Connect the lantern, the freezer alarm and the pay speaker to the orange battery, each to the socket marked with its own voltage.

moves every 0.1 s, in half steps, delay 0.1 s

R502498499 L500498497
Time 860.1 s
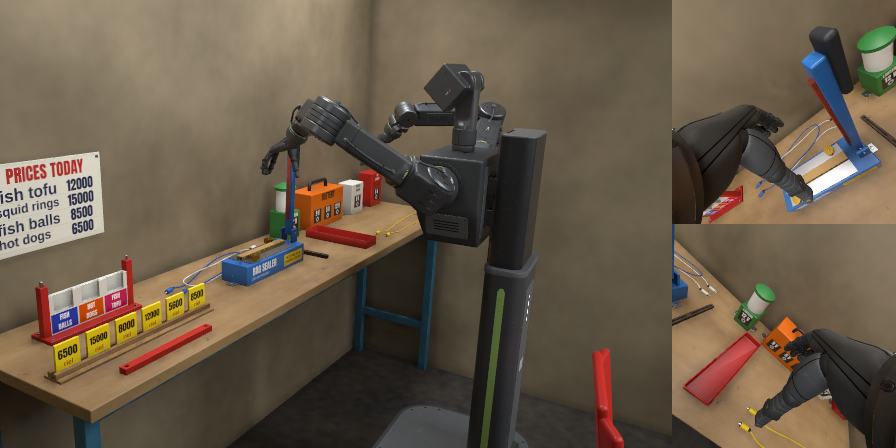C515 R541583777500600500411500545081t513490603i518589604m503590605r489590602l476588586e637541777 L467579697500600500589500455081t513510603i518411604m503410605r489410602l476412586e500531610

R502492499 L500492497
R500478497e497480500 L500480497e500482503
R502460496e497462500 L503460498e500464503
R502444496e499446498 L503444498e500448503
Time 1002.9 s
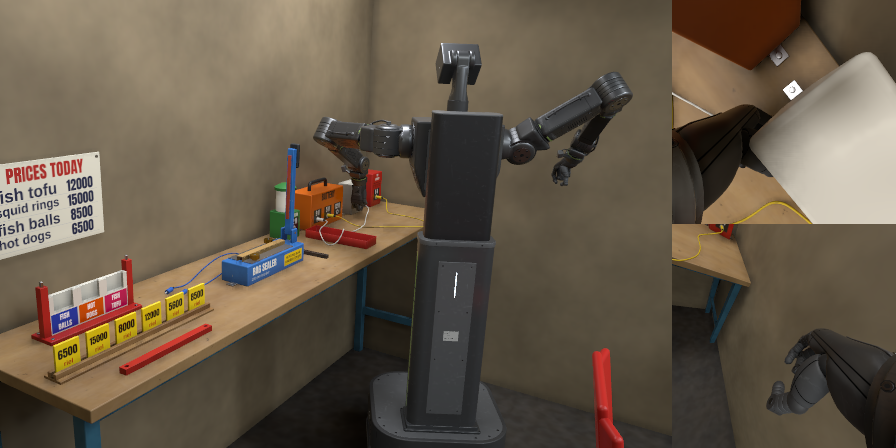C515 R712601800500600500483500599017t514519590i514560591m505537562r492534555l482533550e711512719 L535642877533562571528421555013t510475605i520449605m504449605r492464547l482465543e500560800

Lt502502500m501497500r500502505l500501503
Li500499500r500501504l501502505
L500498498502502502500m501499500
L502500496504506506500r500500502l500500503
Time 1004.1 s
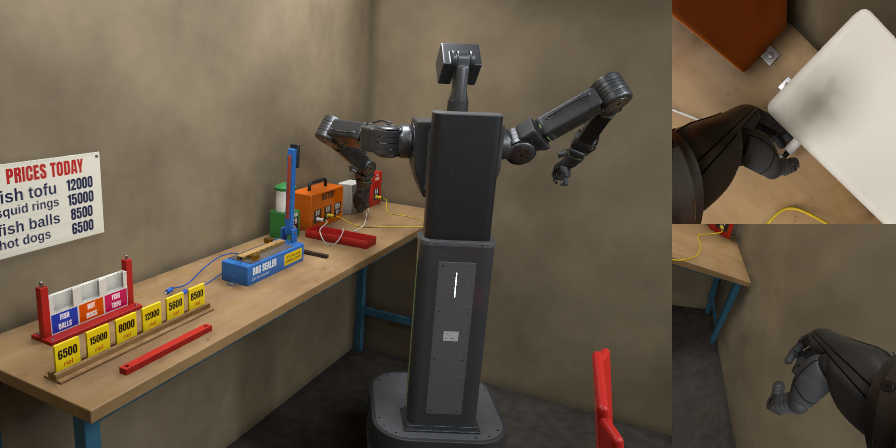C515 R712601800500600500483500599017t514519590i514560591m505537562r492534555l482533550e711512718 L539643876534561571545423544021t512477605i520444605m505444605r492466555l482467550e502559802

Lt500497500i500503500m500502500
Lt500494500i500505500m500504500
Li500505500m500504500
Lt500495500i500506500m500504500
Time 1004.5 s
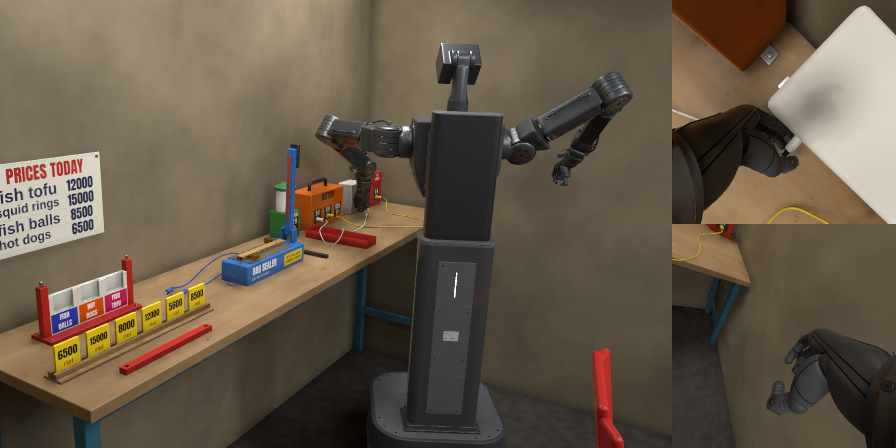C515 R712600800500600500483500599017t514519590i514560591m505537562r492534555l482533550e711512718 L539643876534561571545423544014t512474605i520448606m505447605r492466555l482467550e502559802

Lt500495500i500506500m500504500
Lt500495500i500501500m500504501
Lt501500500m500505500
Lm500505500
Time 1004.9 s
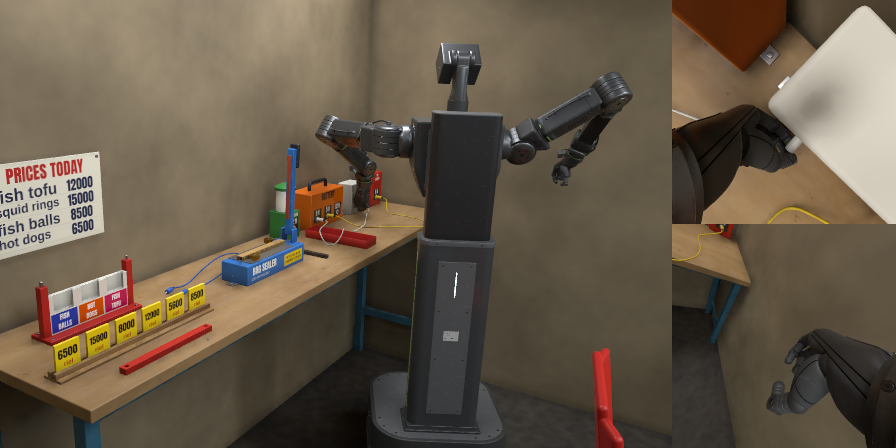C515 R712600800500600500483500599017t514519590i514560591m505537562r492534555l482533550e711512718 L539643876534561571545423544007t512470605i520449606m505452606r492466555l482467550e502559802

Lm500506499
Lt501494498i499504498m500501499
Lt501488497i499507498m499502498r500500498l500500499
Lt501486496i499507498m499502498l500500498
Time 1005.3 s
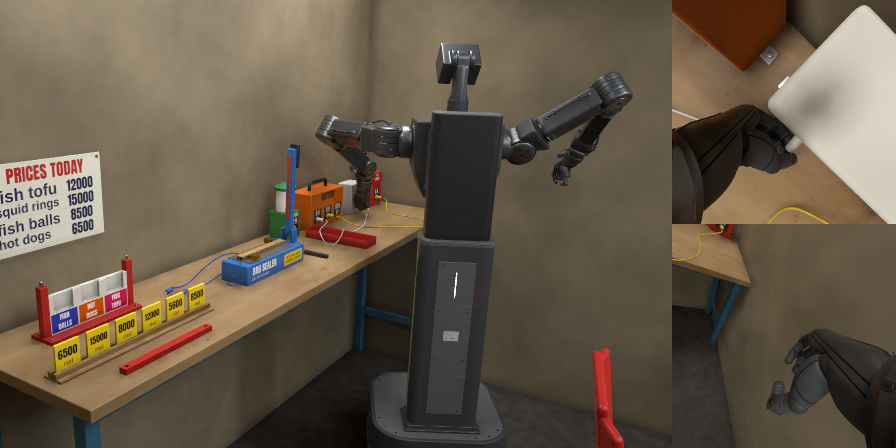C515 R712601800500600500483500599017t514519590i514560591m505537562r492534555l482533550e711512718 L539643876535561571545423544005t512470605i520450605m505456605r492466555l482467550e502559802

L498498498t501490497r500500497
L494498498t502489496i499507498m500503499l501500498
L492496500500500502500t502487495i498509497m500504498r500500498l501500498
L490496502t503485495i498510497m500505498r500500498
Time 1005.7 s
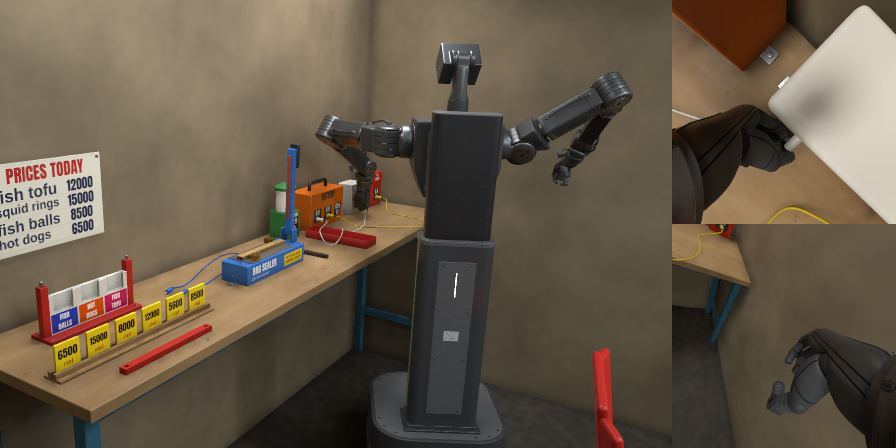C515 R712601800500600500483500599017t514519590i514560591m505537562r492534555l482533550e711512718 L539643876535561571545423544001t511467604i520450606m505456604r492466552l483467547e502559802

L488494503t504484493i498511496m500505497r500500498l500500498
L486494505500500500500t504482493i498512496m500506497r500500498l500500498
L484494507t505481491i498513495m500507496r500500498
L484496507t505482492r500500498l500500498
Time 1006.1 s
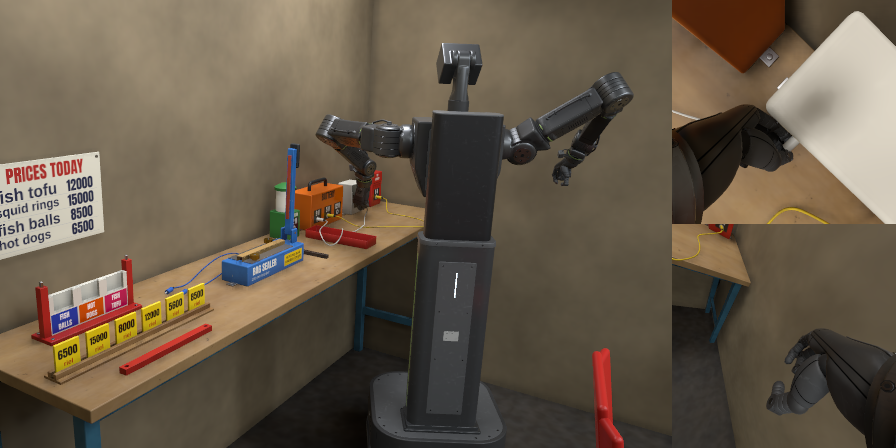C515 R713601800500600500483500599017t514519590i514560591m505537562r492534555l482533550e711512718 L538643876534562571546423544000t509465603i520450606m505457604r492466550l482467545e502559802

L482496507t506482492r500499498
hold
hold
L486494505
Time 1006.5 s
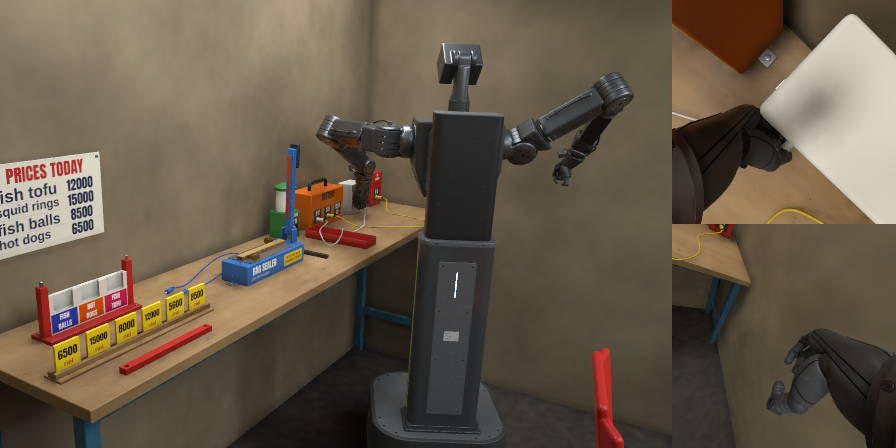C515 R713601800500600500483500599017t514519590i514560591m505537562r492534555l482533550e711512718 L538643877535562571546423545000t508465603i520451606m506458603r492466548l482467544e502559802

hold
Lr499499499l500499500
hold
L484494503
L480492499
L478492497
L478496497
L480498499r500499499l500499499
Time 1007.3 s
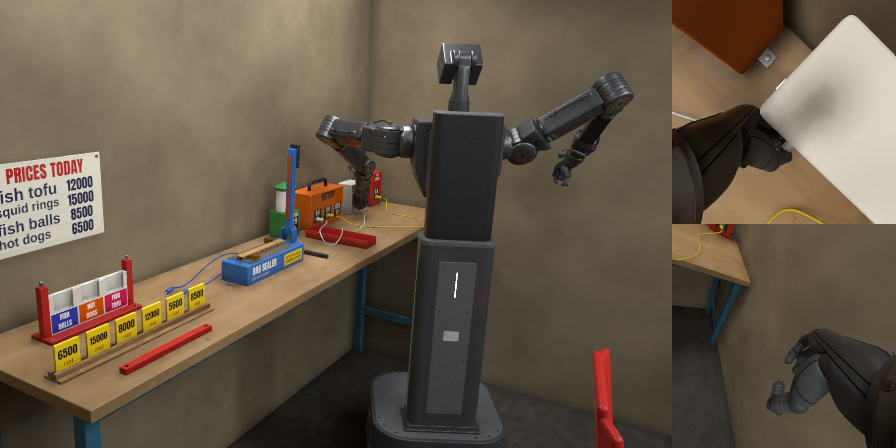C515 R713601800500600500483500599017t514519590i514560591m505537562r492534555l482533550e711512718 L538643876535562571546423545000t508465603i520451606m506458603r491465547l482466543e501559801

L482498501
L484498503
L486496505
L488494505
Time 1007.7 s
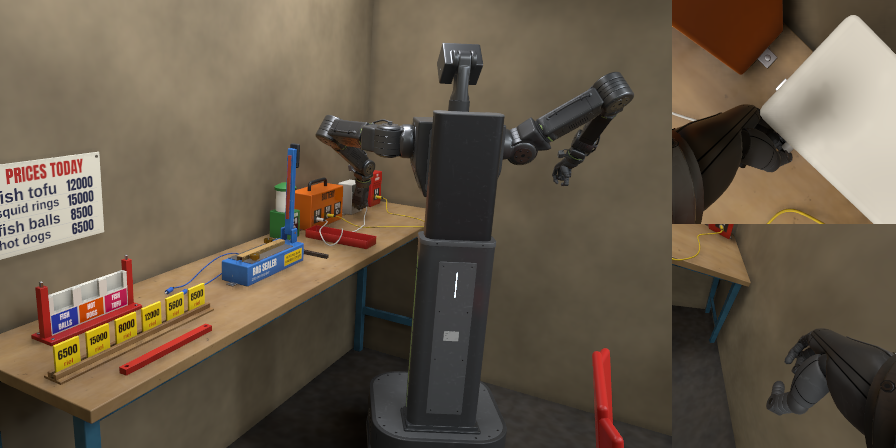C515 R713601800500600500483500599017t514519590i514560591m505537562r492534555l482533550e711512718 L537643876535562571546423545000t508466603i520451606m506459603r491464547l482465542e502559802

L488490503
L486490501
L484490499
L486490497
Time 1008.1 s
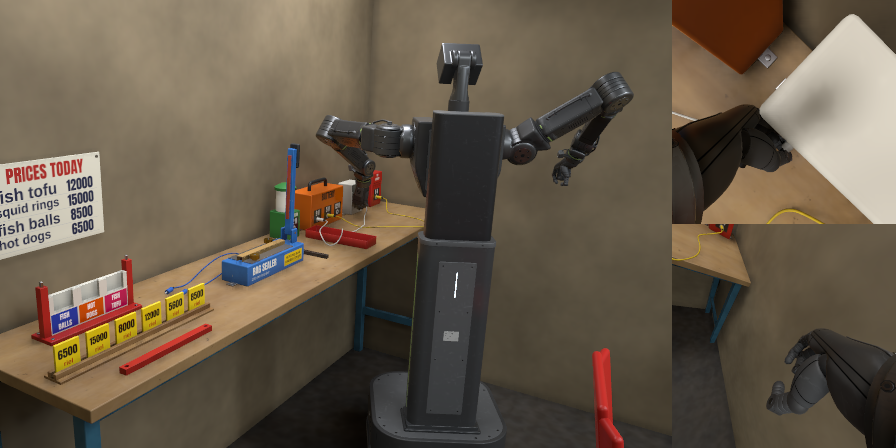C515 R713601800500600500483500599017t514519590i514560591m505537562r492534555l482533550e711512719 L538643876535562571546423545000t508465603i520451606m506459603r491464547l482465542e501559802

L488494497
L490496498
L492496498
L494496496
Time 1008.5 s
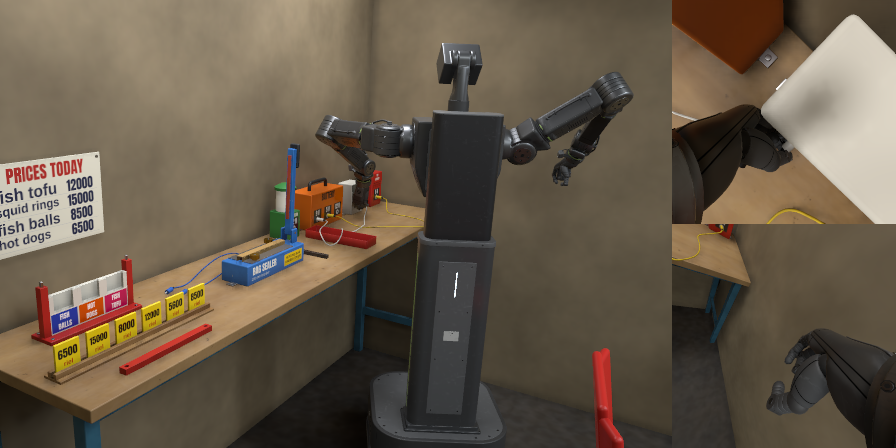C515 R713601800500600500483500599017t514519590i514560591m505537562r492534555l482533550e711512718 L538643876534562571546423545000t509465603i520451606m506458603r491464547l482465542e501559801

hold
hold
hold
hold
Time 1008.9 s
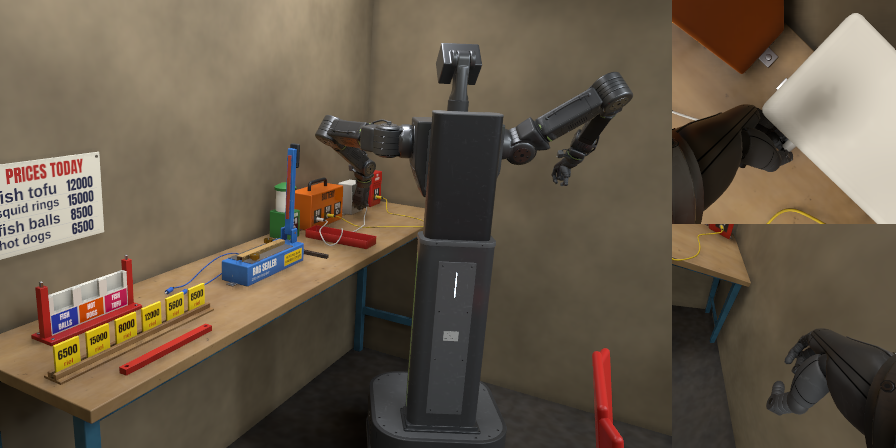C515 R712601801500600500483500599017t514519590i514560591m505537562r492534555l482533550e711512718 L538643876534562571546423545000t509465603i521451606m506458603r491464547l482465542e501559802

L496494496
L498494494
L500496492
L500496492
L498498496
L496496496
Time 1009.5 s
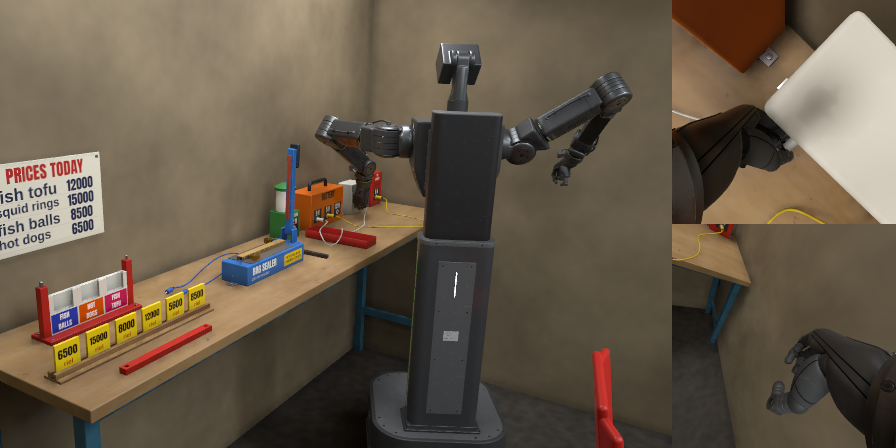C515 R712601801500600500483500599017t514519590i514560591m505537562r492534555l482533550e711513718 L538643876534562571546423545000t511465603i521451606m507458603r491464547l482465542e502559802

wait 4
L498498498
hold
hold
hold
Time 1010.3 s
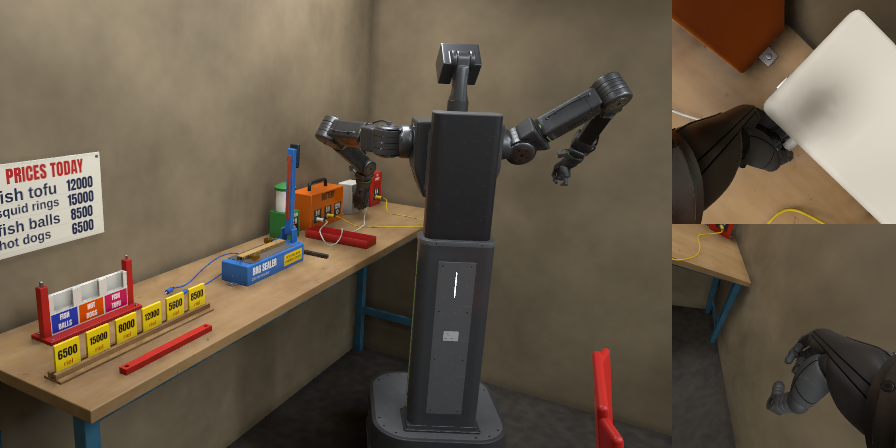C515 R712601800500600500483500599017t514519590i514560591m505537562r492534555l482533550e711512718 L538643876534562571546423545000t510464603i521451606m506458603r491464547l482465542e502559802

L498498498
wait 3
Lm498505497
Lt504486494i497510496m498503498r500500501l500500501
L496494496t503498499i499502499m499495501r500503503l501502502
L494494494t502510501i500495499m500487502r500502505l501502504
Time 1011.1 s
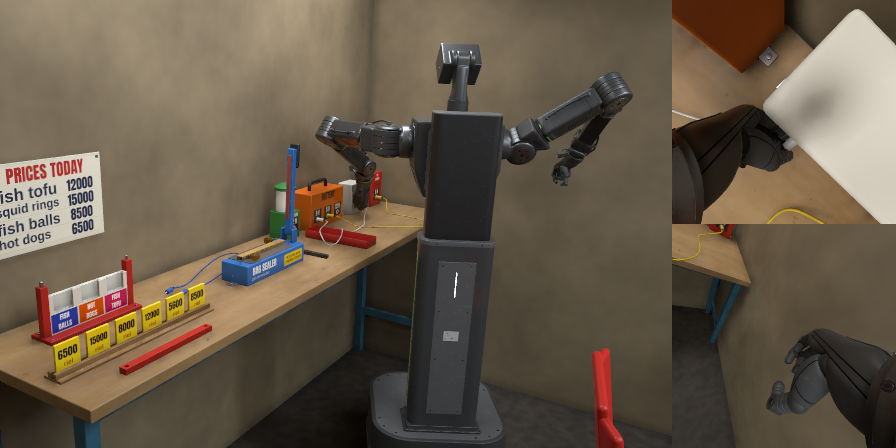C515 R712601800500600500483500599017t514519590i514560591m505537562r492534555l482533550e711512718 L538643876534562571546423545000t510465603i520450606m505458603r491465548l482465543e502559802

Lt502513502i500494500m500486502r500501507l501502506
Lt503514501i499494499
Lt502508501i499496500
Lt500502500i500499500r500500502l500500501
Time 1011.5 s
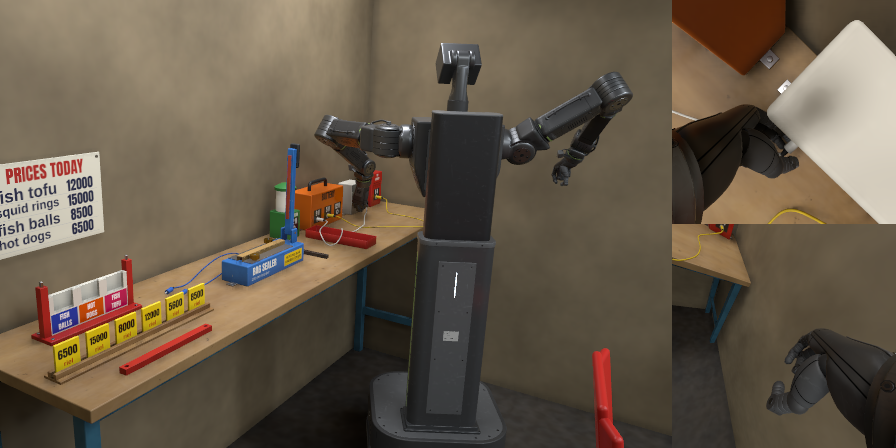C515 R712600800500600500483500599017t514519590i514560591m505537562r492534555l482533550e711512718 L537642876534561571546423544022t513479605i520443605m505444605r491466554l482467549e501559801

Ll500500501
Li500501500
Lt500499500
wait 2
E496500
E477500
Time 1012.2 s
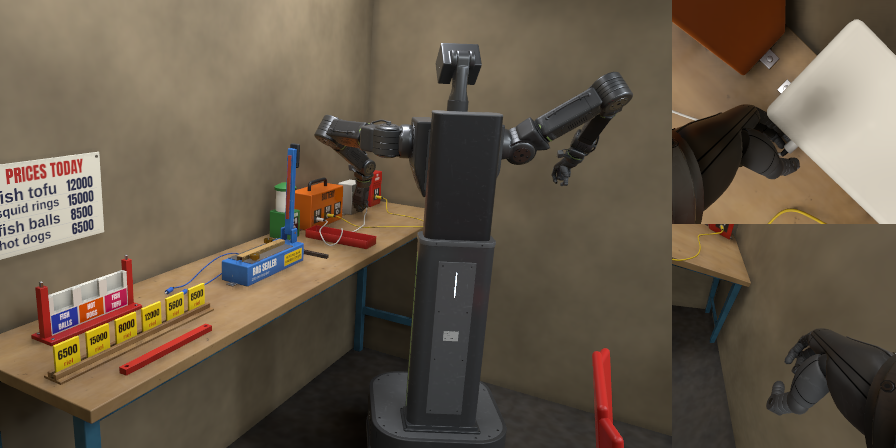C515 R712600800500600500483500599017t514519590i514560591m505537562r492534555l482533550e711512718 L538642876534561571546423544021t513478605i520444605m505444605r491466556l482467550e501559801

E446500
E410500
E383500
E372500
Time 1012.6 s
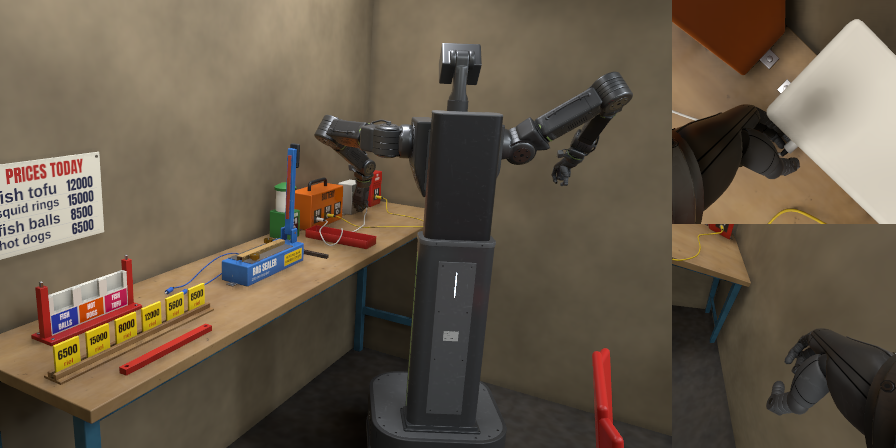C515 R712600800500600500483500599017t514519590i514560591m505537562r492534555l482533550e711512718 L538643876534562571546423544021t513478605i520444605m505444605r491466556l482467550e501559801

E378500
E402500
E438500
hold
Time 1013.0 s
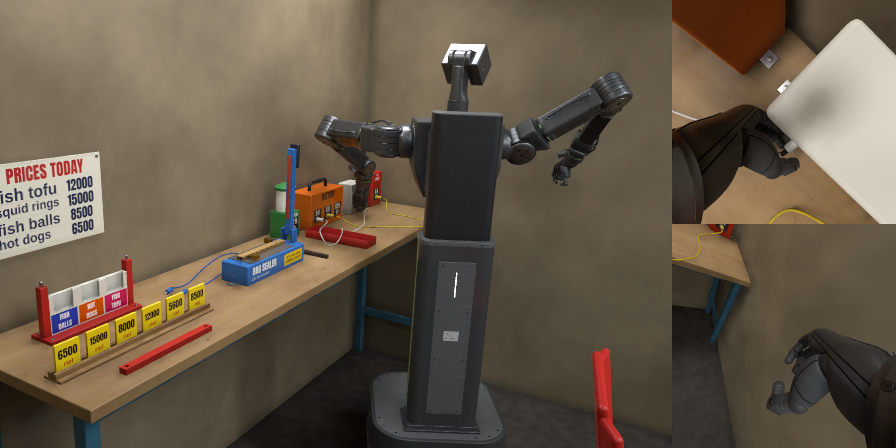C515 R712601800500600500483500599017t514519590i514560591m505537562r492534555l482533550e711512718 L538642876534562571546423544021t513478605i520444605m505444605r491466556l482467550e501559801

hold
hold
hold
hold
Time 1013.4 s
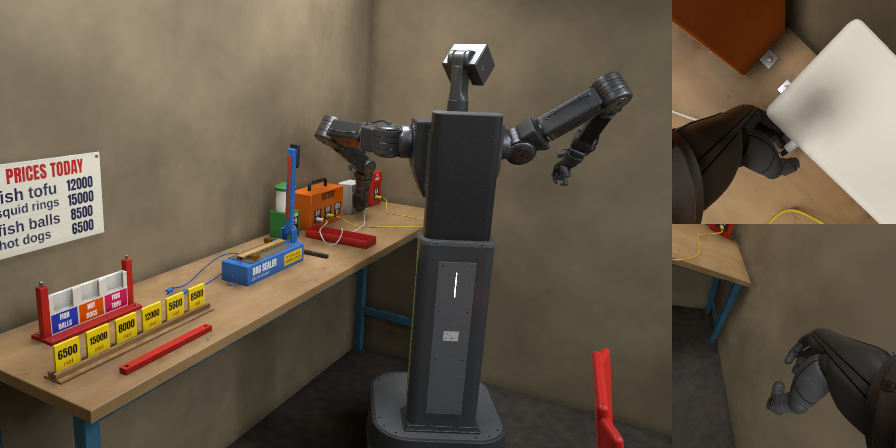C515 R712601800500600500483500599017t514519590i514560591m505537562r492534555l482533550e711512718 L538642876534562571546423544021t513478605i520444605m505444605r491466556l482467550e501559801

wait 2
Rt500498504i500504505m500500504
Rt500491511i501513512m499504519
Rt501479514i502522513m499523537
Rt501475509i503522508m499544537
Rt499480502i505515501m501547523
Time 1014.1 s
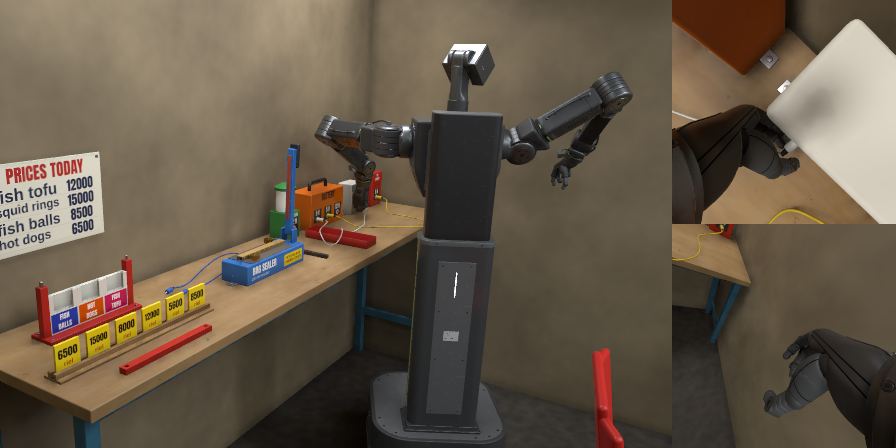C515 R712600800500600500483500599046t514504604i515578605m504547592r492534555l482533550e711512718 L538642876534562571546423544021t513478605i520444605m505444605r491466556l482467550e501559801

Ri504507499m502532506
Rm501515500
hold
hold
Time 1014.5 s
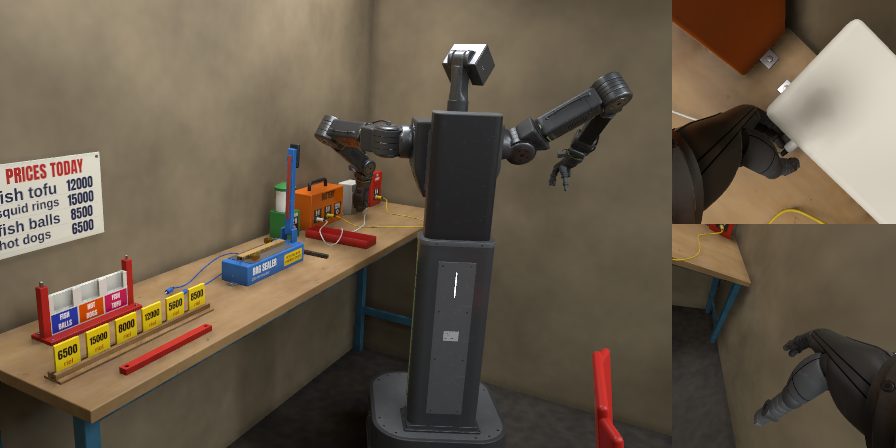C515 R712600800500600500483500599081t513490603i519589604m505590606r492534555l482533550e711512718 L538642876534562571546423544021t513478605i520444605m505444605r491466556l482467550e501559801

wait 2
Rt499509501i500492501m500495500 L509484478t500503500i500498500m500498500
Rt499515501i500486501m500490500 L520468454
Rt500515501i501486501m500489500 L535438432i500498500
Rt500512500i501488500m500489500 L546416420
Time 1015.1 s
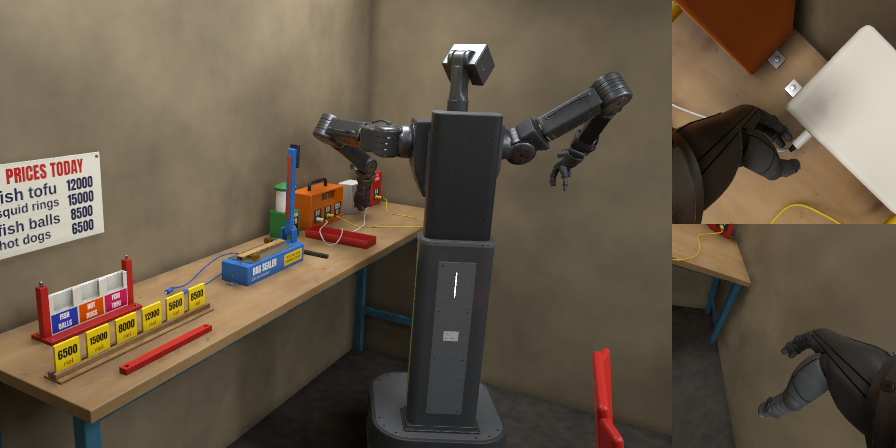C515 R712601800500600500483500599068t512500604i519578605m505583606r492534555l482533550e711512718 L539640872534561571546423544025t512480605i520442605m505442605r491466556l482467550e500557800

Rt500513500i500489500m500488500 L554392417
Rt500514500i500489500m500488500 L559378419e479436471
Rt500506500i500489500m500488500 L561370422e487430474
Rt500503500i500495500m500489500 L561368422
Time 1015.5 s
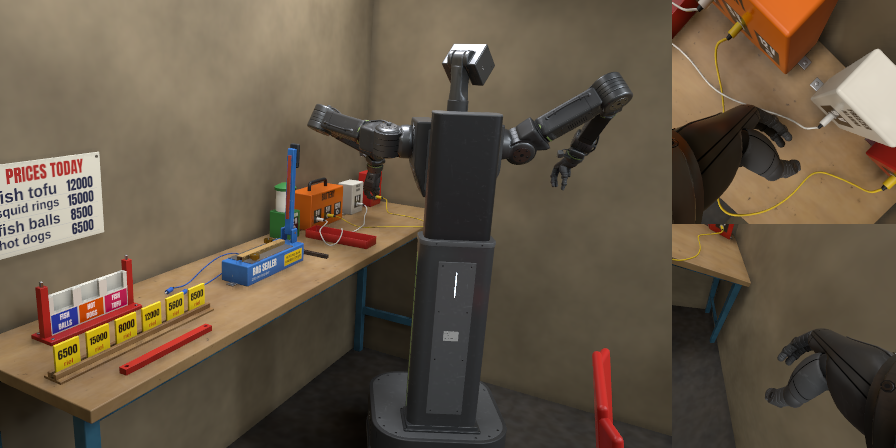C515 R712600800500600500483500599036t513516605i520563606m505566606r492534555l482533550e711513718 L550619857534561572546423544026t512480605i520441605m505442605r491466556l482467550e494546794

Rt500503500i500496500m500494500 L563370421
Rm500496500 L564372419
Rt500501500i500498500 L566376415e516424485
Rt500505499i500496499m500496499r500500499l500500499 L567378414e530404483
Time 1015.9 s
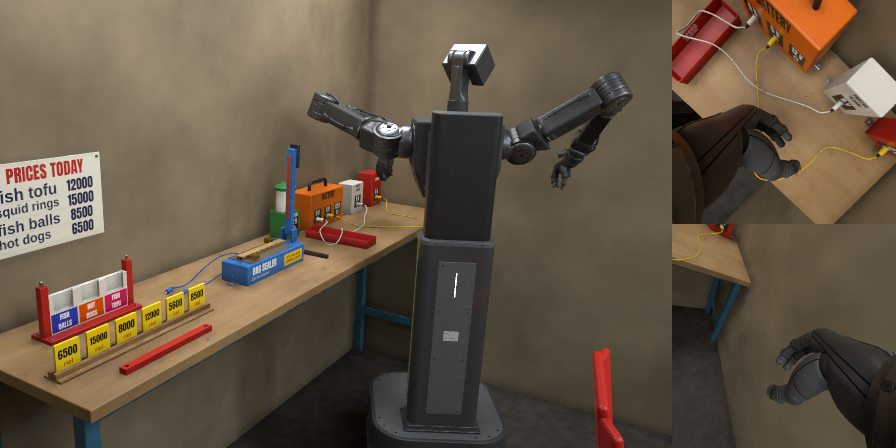C515 R712600800500600500483500599028t513519605i520559606m505559606r492534555l482533550e711513718 L560598844534561572546423544026t512480605i520441605m505442605r491466556l482467550e495535791

Rt500501500i500500499m500499500r499500500l499500500 L567388411e543388476
Ri500501500r499500500l499500500 L564400414e546396474
Rr500500501l500500501 L554426423e545412475
Rm500501500l501500500 L544450438e539432478
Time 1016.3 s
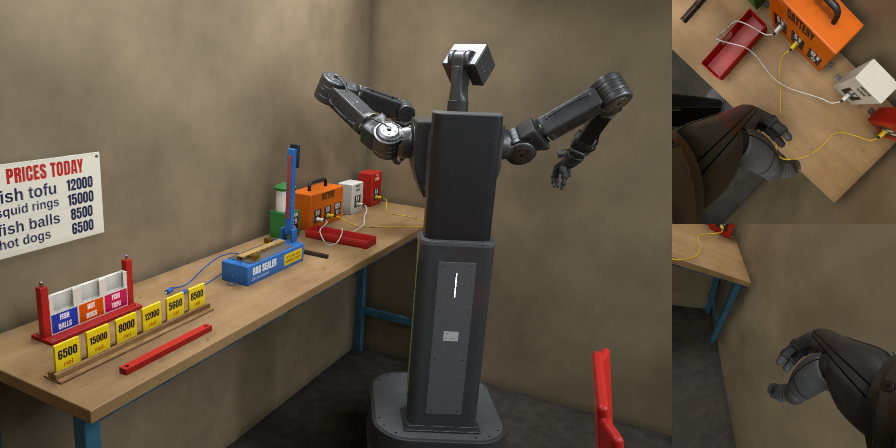C515 R712601800500600500483500599026t512520605i520559605m505558606r491534555l481533550e711512719 L571581830534561572546423544026t512480605i520441605m505442605r491466556l482467550e502518787

L526474460e527456486
Le514478492
hold
hold
